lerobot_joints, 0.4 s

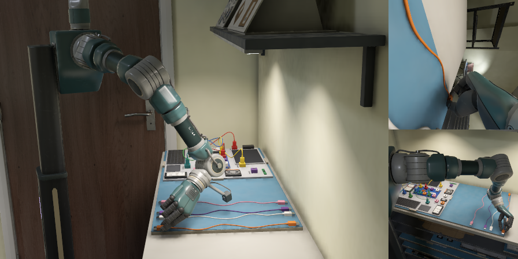R joints 63 75 -124 73 80 -86 103, 152 -584 25, -69 29 -67, -39 -92 0, 4, tips 15 33 124, 16 59 126, 7 43 73, -10 40 65, -21 39 58. Torso joints 855. Camera -222 -1780 593, 36 91 -23, 93 -37 -3
{"j1.pos": 63.4, "j2.pos": 74.9, "j3.pos": -123.7, "j4.pos": 72.5, "j5.pos": 79.5, "j6.pos": -85.7, "j7.pos": 102.9, "grip.pos": 4, "thumb_x.pos": 15.1, "thumb_y.pos": 32.8, "thumb_z.pos": 124.2, "index_x.pos": 15.6, "index_y.pos": 59.5, "index_z.pos": 125.6, "middle_x.pos": 6.7, "middle_y.pos": 43.2, "middle_z.pos": 72.9, "ring_x.pos": -10.3, "ring_y.pos": 40.5, "ring_z.pos": 65.0, "little_x.pos": -21.3, "little_y.pos": 39.3, "little_z.pos": 58.5, "t1.pos": 854.9}

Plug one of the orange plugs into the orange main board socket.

{"j1.pos": 63.4, "j2.pos": 74.9, "j3.pos": -123.7, "j4.pos": 72.5, "j5.pos": 79.5, "j6.pos": -85.7, "j7.pos": 102.9, "grip.pos": 0, "thumb_x.pos": 16.2, "thumb_y.pos": 45.1, "thumb_z.pos": 120.6, "index_x.pos": 17.6, "index_y.pos": 47.4, "index_z.pos": 121.4, "middle_x.pos": 6.7, "middle_y.pos": 43.2, "middle_z.pos": 68.7, "ring_x.pos": -10.2, "ring_y.pos": 40.2, "ring_z.pos": 60.9, "little_x.pos": -20.5, "little_y.pos": 39.2, "little_z.pos": 54.5, "t1.pos": 855.0}
